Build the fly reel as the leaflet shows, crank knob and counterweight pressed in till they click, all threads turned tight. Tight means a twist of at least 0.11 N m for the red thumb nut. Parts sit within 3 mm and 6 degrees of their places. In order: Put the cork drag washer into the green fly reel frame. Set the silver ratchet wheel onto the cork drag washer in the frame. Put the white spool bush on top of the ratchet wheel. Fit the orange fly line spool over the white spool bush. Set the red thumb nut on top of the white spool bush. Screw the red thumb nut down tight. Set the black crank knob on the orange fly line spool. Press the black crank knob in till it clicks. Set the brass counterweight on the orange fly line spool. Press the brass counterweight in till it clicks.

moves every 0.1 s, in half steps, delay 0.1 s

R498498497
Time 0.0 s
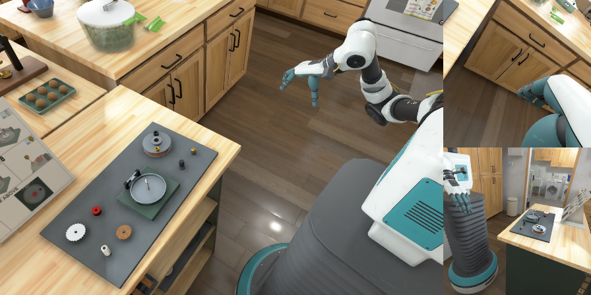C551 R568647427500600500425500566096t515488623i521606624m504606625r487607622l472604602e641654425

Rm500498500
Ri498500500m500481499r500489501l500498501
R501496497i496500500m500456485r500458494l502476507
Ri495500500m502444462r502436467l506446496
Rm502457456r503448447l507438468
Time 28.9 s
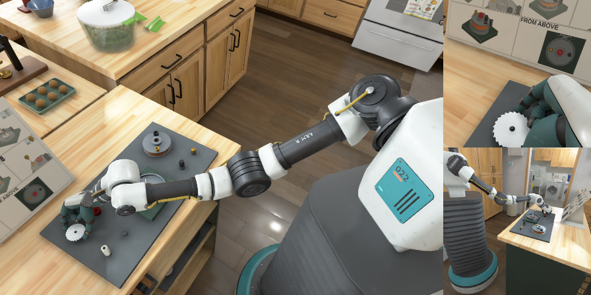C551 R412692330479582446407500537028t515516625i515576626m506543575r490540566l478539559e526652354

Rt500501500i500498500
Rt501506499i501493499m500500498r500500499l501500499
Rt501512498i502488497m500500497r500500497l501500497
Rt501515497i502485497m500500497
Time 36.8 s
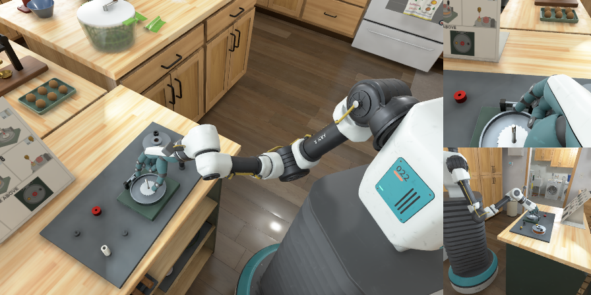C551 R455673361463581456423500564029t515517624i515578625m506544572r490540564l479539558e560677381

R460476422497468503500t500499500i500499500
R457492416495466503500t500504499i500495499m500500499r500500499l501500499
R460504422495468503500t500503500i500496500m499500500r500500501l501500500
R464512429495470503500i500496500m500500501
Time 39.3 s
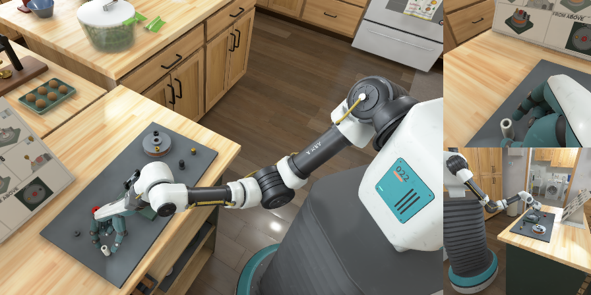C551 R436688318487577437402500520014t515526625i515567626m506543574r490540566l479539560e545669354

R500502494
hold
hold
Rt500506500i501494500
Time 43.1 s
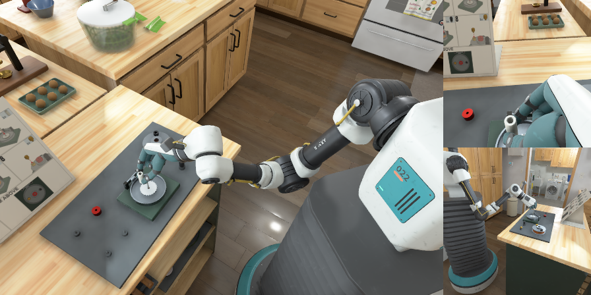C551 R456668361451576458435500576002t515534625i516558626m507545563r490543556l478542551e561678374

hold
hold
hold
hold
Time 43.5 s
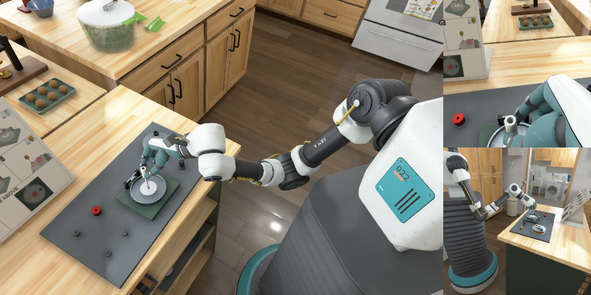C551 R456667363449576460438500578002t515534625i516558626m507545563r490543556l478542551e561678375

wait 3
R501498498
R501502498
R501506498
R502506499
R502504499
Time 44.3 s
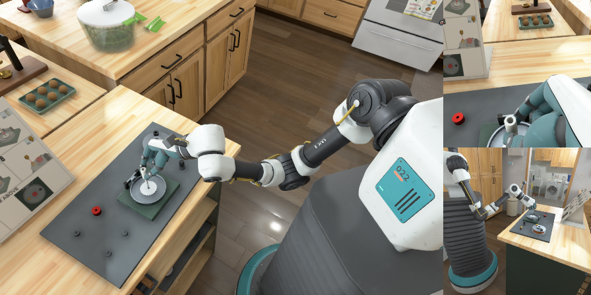C551 R456668363450576460438500578002t515534625i516558626m507545563r490543556l478542551e562678375

R502504499
R501506498
R503508497
R503508497
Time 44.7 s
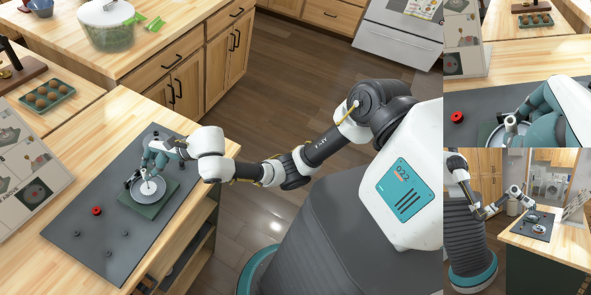C551 R456670363449576460438500578002t515534625i516558626m507545563r490543556l478542551e563678375

R501508498
R501508498
R502508499
R502508499
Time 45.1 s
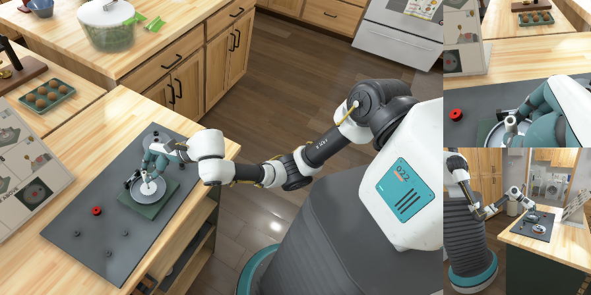C551 R456672363450576460438500578002t515534625i516558626m507545563r490543556l478542551e564679375

R502508499
R501508498
R501508498
R501508498
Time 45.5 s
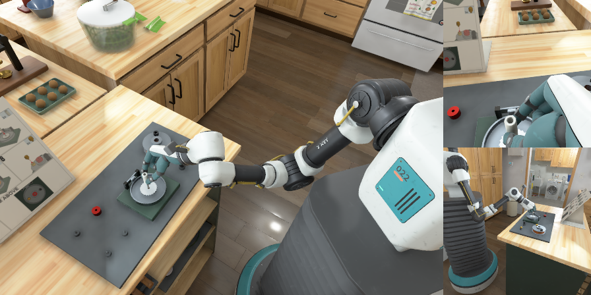C551 R456675363450576460438500578002t515534625i516558626m507545563r490543556l478542551e565679375

R501508498
R501508498
R502508499
R502508499
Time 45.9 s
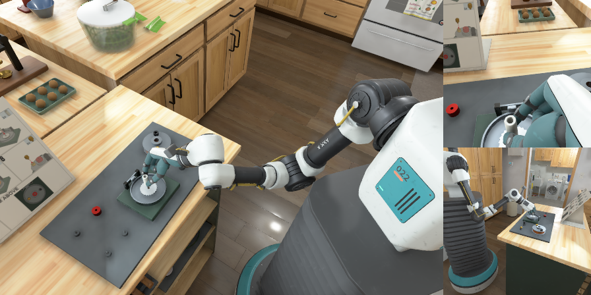C551 R456677363450576460438500578002t515534625i516558626m507545563r490543556l478542551e566680375

R502508499
R501508498
R503508497
R503508497
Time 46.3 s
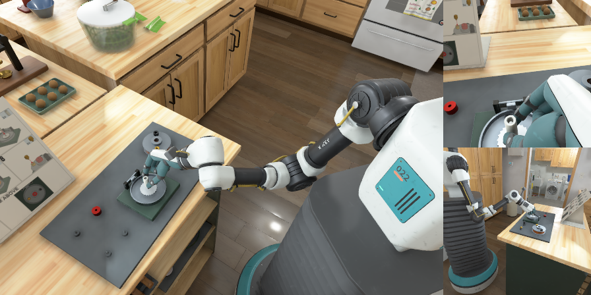C551 R456679363449576460438500578002t515534625i516558626m507545563r490543556l478542551e568680375

R502510499
R500508500
R502508499
R501504498
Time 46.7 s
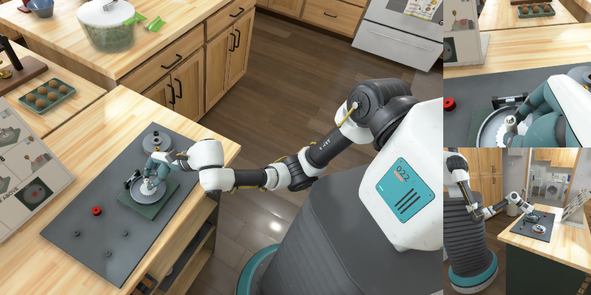C551 R456682363449576460438500578002t515534625i516558626m507545563r490543556l478542551e569680375

R501502498
hold
hold
Rt500507498i501493498
Rt499500500i500500501
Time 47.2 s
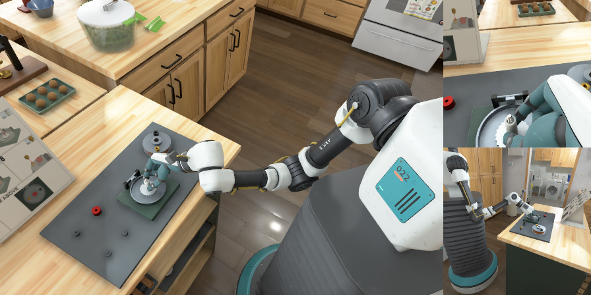C551 R456683363449576460438500578002t515534625i516558626m507545563r490543556l478542551e569680375

Rt500498500i500502500
Rt500496500i499504500
Rt500492500i499509499m500500502r500499502l500499501
Rt500492500i499509499m500497504r500497503l501498505
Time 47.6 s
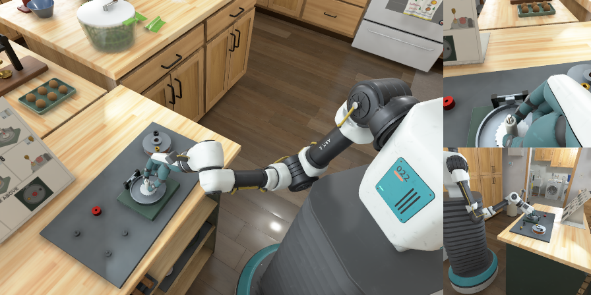C551 R456683363449576460438500578009t515530625i515562626m507545563r490543556l478542551e569680375

Rt500496500i500505500m500500505r500498506l500499503
Ri500501500m500500504r500499504l501498506
Rm500499504
Rm500500506r500500502
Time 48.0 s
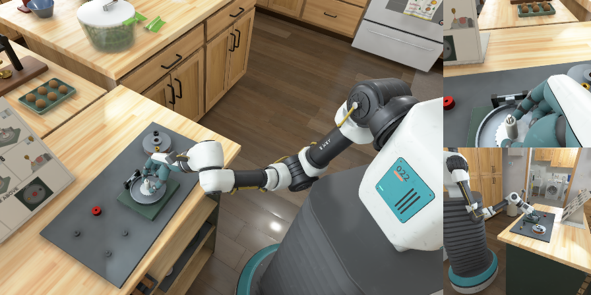C551 R456683363449576460438500578015t515526625i515568626m507544568r490541561l479539557e569680375

R501484498r500500502l500500502
R501464498r500500502
R502446508502500499500m499500502r500500502
R500438525505500497500r500500502
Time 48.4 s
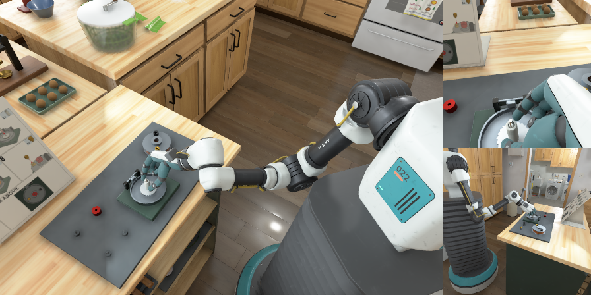C551 R456677364450577460438500578015t515526625i515568626m507544573r490541564l478539559e566679376

R501454549508500492500t500489500i500511500r500500502
R498482577511500487500t500477500i500523500
R498508594514500482500t500467499i500533499
R499516596514500482500t500471498i500528498
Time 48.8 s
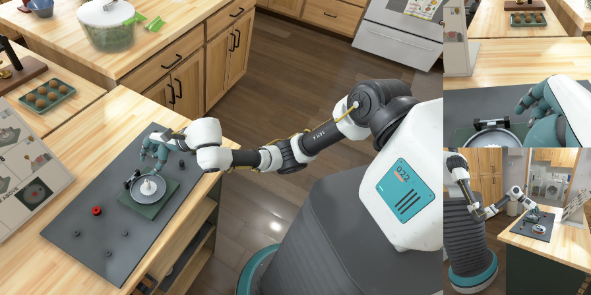C551 R456673378457583466438500578046t515506625i515589626m506543574r490541566l478539559e561674393

R500514587512500484500
R501512581511500487500
R500510570511500487500
R499508565510500489500
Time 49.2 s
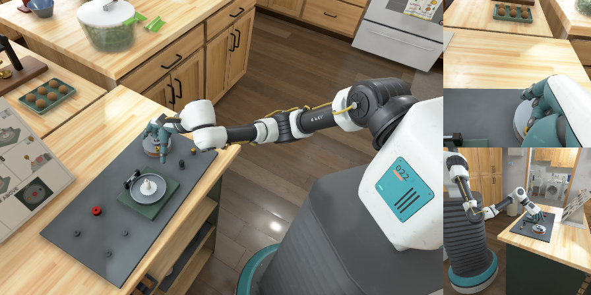C551 R456677396466590473438500578071t515488623i515604624m506543574r490541566l478539559e561664412

R498508556508500490500
R500506548508500492500
R500504539507500494500
R500504531505500495500
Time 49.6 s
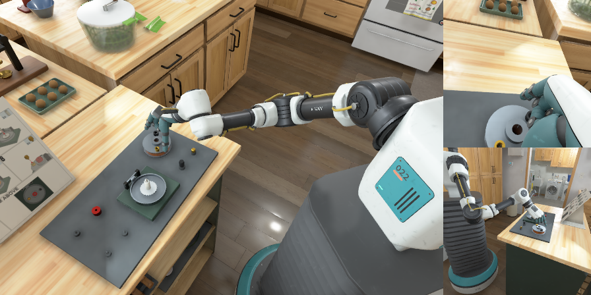C551 R456679406471593477438500578071t515488623i515604624m506543574r490541566l478539559e561657420

R502502522
R502498508503500497500
R500496500502500499500
hold
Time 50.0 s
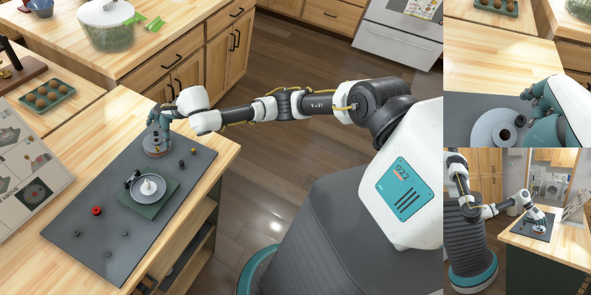C551 R456680410473594479438500578071t515488623i515604624m506543574r490541566l478539559e561655422

hold
hold
Ri501502499m500500504
Ri504502500m499505523
Ri507502500m499522542
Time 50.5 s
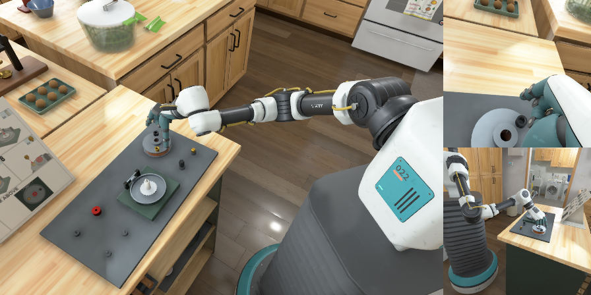C551 R456680410473594479438500578070t515488623i516603625m505543581r490541566l478539559e561655422

Ri507503500m501555545
Ri502502499m501553528
Ri502501500m501541509
Rm500518500
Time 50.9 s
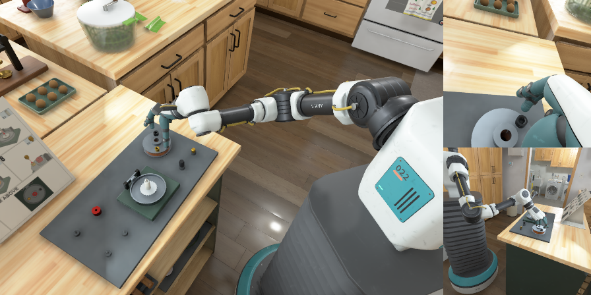C551 R456680410473594479438500578096t515488623i522603625m506598626r490541566l478539559e561655422

hold
R501498498
R501510496
R500522494
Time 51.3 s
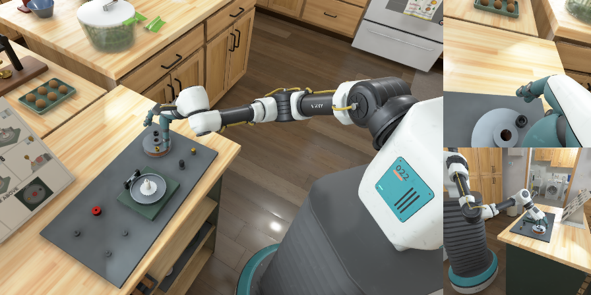C551 R456681409473594479438500578096t515488623i523605625m506606626r490541566l478539559e561656421

R500530494
R501528496
R501526498
R501520498
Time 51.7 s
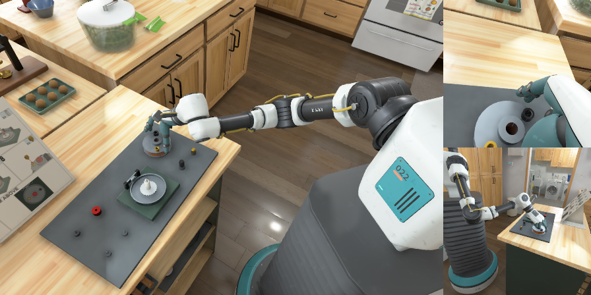C551 R456687409473594479438500578096t515488623i523605625m506606626r490541566l478539559e562660418

R501516498
R501512498
hold
hold
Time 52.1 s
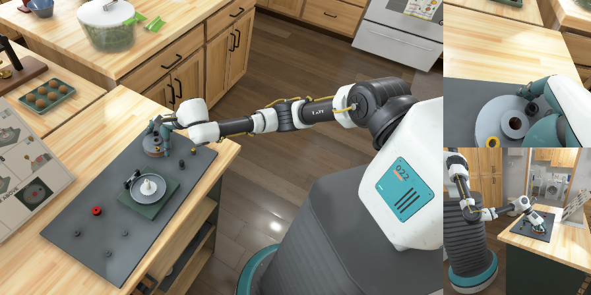C551 R456690409473594479438500578096t515488623i523605625m506606626r490541566l478539559e563661416

hold
Rt500505502i500495501m500496500
hold
Ri500496500m500496500
Rt500501500i500504499m500496500
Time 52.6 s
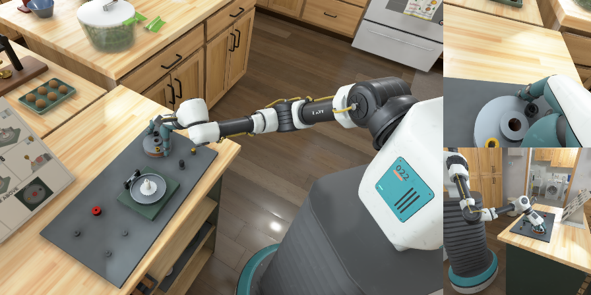C551 R456690409473594479438500578096t515490624i523599626m506602626r490541566l478539559e563661416

Rt501500500m500496500
Rt500499500m500496500
Rm500496500
Rm500496500
Rm500495500
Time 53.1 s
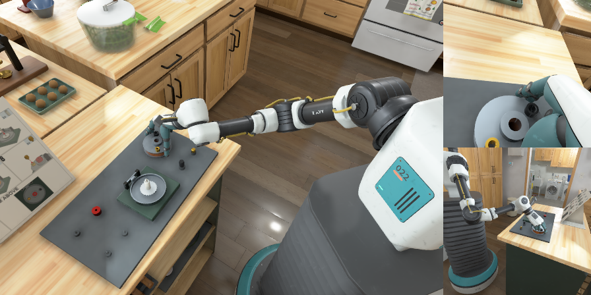C551 R456690409473594479438500578096t515489623i523604625m506597626r490541566l478539559e563661416

Rm500495500
Rm501495500
Rm501495500
Rm500495500
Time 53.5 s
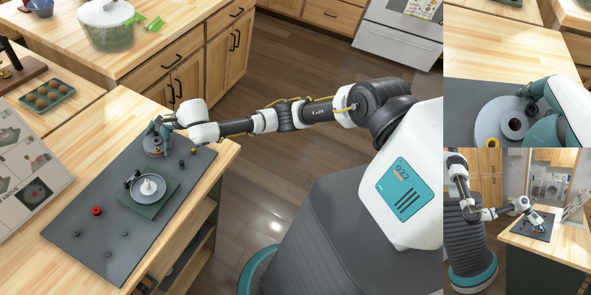C551 R456690409473594479438500578094t515489623i523604625m506591626r490541566l478539559e563661416

Rt500507502i500499501m500499500
Rt500516504i500495502m500496500r500500498l501500499
Rt500524504i500491502m500493499r500500497l501500497
Rt500522503i500491502m500488498
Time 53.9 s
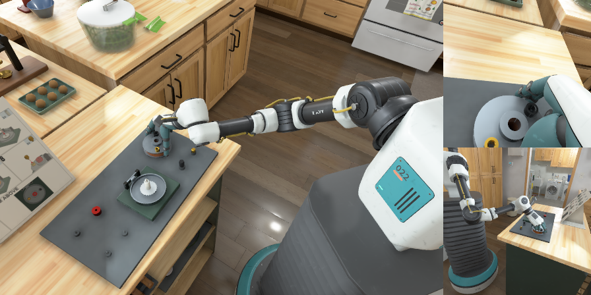C551 R456690409473594479438500578087t515494625i523600626m506592626r490541564l479539558e563661416

Rm500486498r500500497
Ri499492502m500485498r500500497l501500498
Rl501500498
Rr500500497l500500498
Rl500500498
R501490498
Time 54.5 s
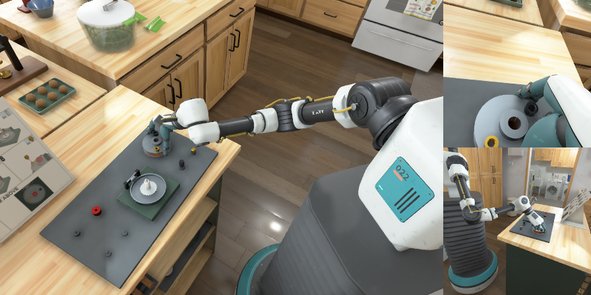C551 R456690409473594479438500578086t515495625i523600626m506591625r490540559l479539554e563661416

R501482498r500501498l500501498
R501464496500502500500
R502450491500504500500
R503434479500508500500t499518503r499501498l500501499
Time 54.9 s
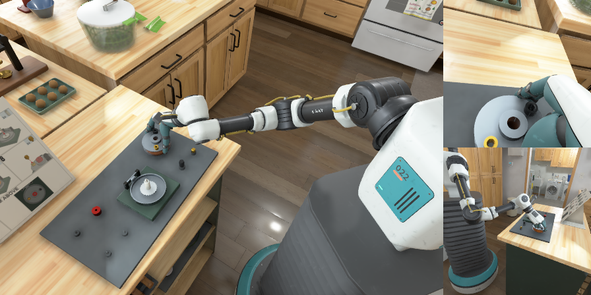C551 R456684408473594479439500579085t515495625i523599626m506591625r491541558l479540552e561659418

R501424467500514500500
R501416448500520500500
R501420435502526499500
R502448421502532499500t501513500i500496501m500497500r500502499l500501499
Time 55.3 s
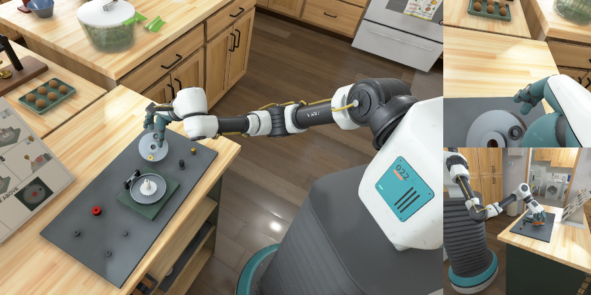C551 R456669400470594483450500586060t514510628i523593628m506578624r490542556l478541551e551664404

R503476412500534500500t501508499m500500501
R505494424499528498500t500484497i501506498m500497502r500498510l501498508
R504498460499516498500t500482497i501508497l501497509
Rt500486497i501508497m500496500
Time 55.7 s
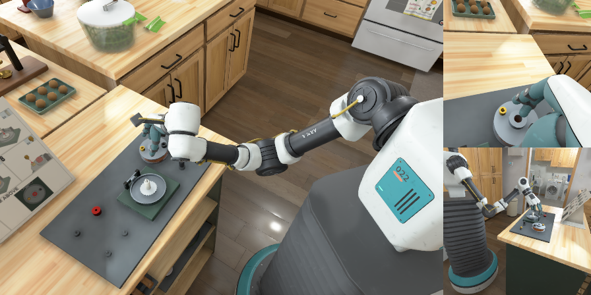C551 R456666386468594489467500594065t515504626i523593628m506576626r490540563l479539557e544669378

Ri500506498m500495500
Rt500502500i500505498m500495500
Rt500506500i500507498m500495500
Rt500506500i501509498m500495500
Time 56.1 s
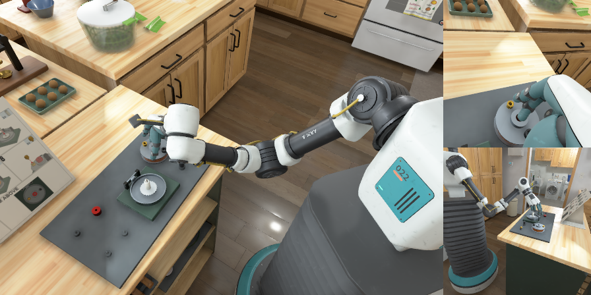C551 R456666387468594489467500594065t515503625i523596627m506570625r490540566l479539560e544669378

Rm500495500
Rt500505500m500495500
Rt500505500m500495500
Rt500505500m500495500
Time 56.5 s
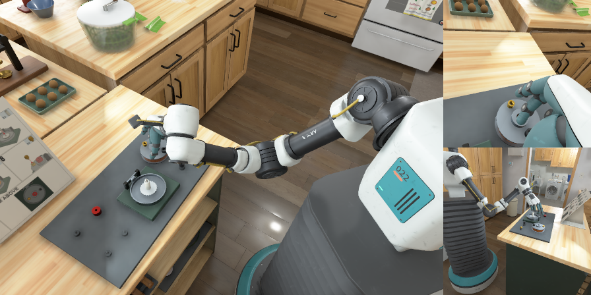C551 R456666386468594489467500594060t515509624i524604625m506564625r490540566l479539560e544669378

Rt500505500m500495500
Rt500505500m500495500
Rm500495500
Rt500504500m500495500
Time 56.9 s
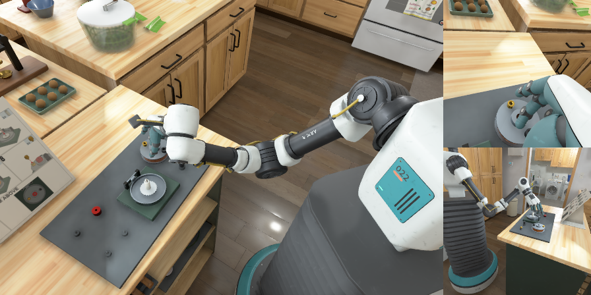C551 R456666386468594489467500594051t515515624i524604625m506558626r490540566l479539560e544669378

Rt500504500m500495500
Rm500494500
Rt499504500
hold
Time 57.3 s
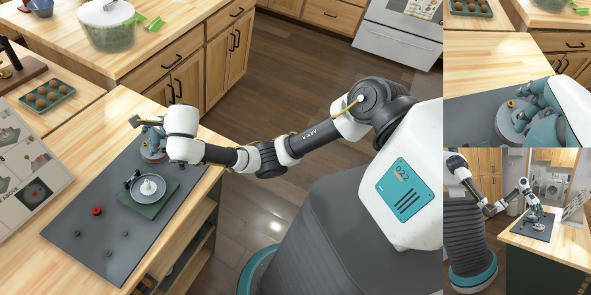C551 R456666386468594489467500594044t515519624i524604625m506552626r490540566l479539560e544669378

Rt500504500
Rt500504500
Rt500504500
Rt500504500
Rt500504500
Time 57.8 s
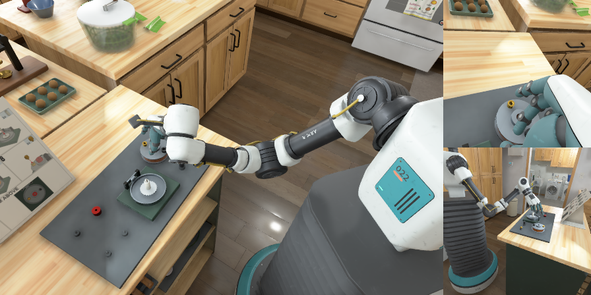C551 R456666386468594489467500594039t515524624i524604625m506551626r490540566l479539560e544669378

Rt500504500
Rt500504500
Rt500503500
Rt500503500
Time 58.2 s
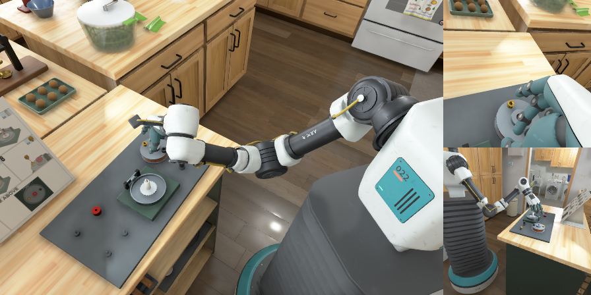C551 R456666386468594489467500594034t515529624i524604625m506551626r490540566l479539560e544669378

Rt500503500
Rt500503500
Rt500503500
Rt500503500
Rt500503500
Rt500503500
Rt499503500
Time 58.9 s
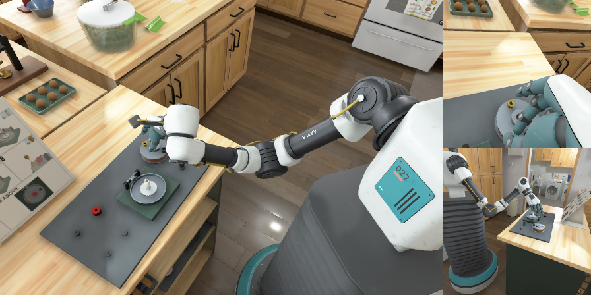C551 R456666386468594489467500594027t515536624i524604625m506551626r490540566l479539560e544669378

Rt499503500
Rt500503500
Rt500503500
Rt500503500
Rt500503500
Rt500504500
Rt500503499i500496501m500498499
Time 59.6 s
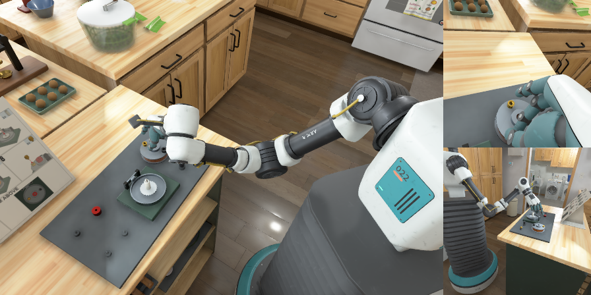C551 R456666386468594489467500594021t515541625i524604625m506551626r490540566l479539560e544669378

Rt501510496i499492502m500494497r500500498l500500498
Rt500502499i500494500m500499499r500500501l501500500
Rr500500501l500500501
Rt499500501i500499499r500500501l500500501
Ri500496500m500499500
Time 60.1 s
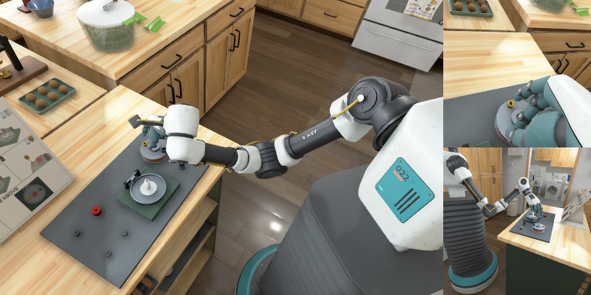C551 R456666386468594489467500594016t516542624i524596625m506551625r490540566l479539560e544669378

Ri500495500
Ri500495500
Ri500496500
Ri500495500
hold
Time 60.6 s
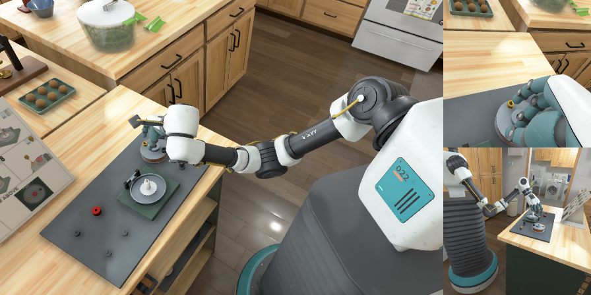C551 R456666386468594489467500594012t516542625i524588626m507551626r490540566l478539560e544669378

Ri500496500
Rt499499500i500495500
hold
Ri500495500
Ri500495500
Ri500495500
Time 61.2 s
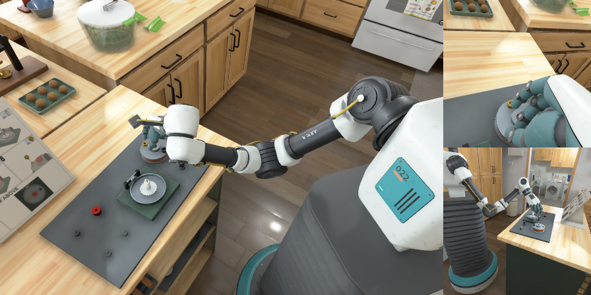C551 R456666386468594489467500594010t515541625i524581626m507551626r490540566l478539560e544669378

Ri500495500
Ri500495500
Ri500495500
Ri500495500
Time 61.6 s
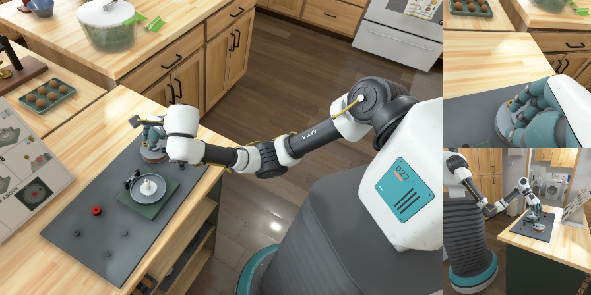C551 R456666386468594489467500594007t515541625i524574626m507551626r490540566l478539560e544669378

Ri500494500
Rt500489500i500492500m500512500
Rt500478500i500506500m501527501
Rt499463500i500516501m500535501
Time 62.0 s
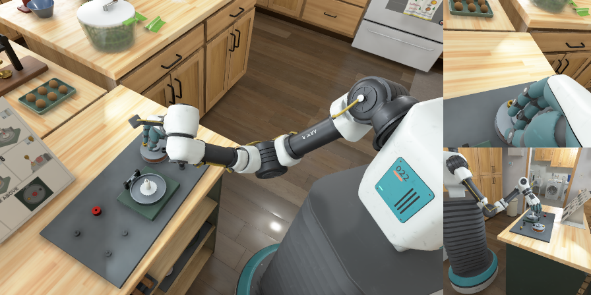C551 R456666386468594489467500594017t515533625i524568626m507562626r490540566l478539560e544669378

Rt500461500i500529501m499534500
Rt500466497i500527499m499532498
hold
Ri500509498
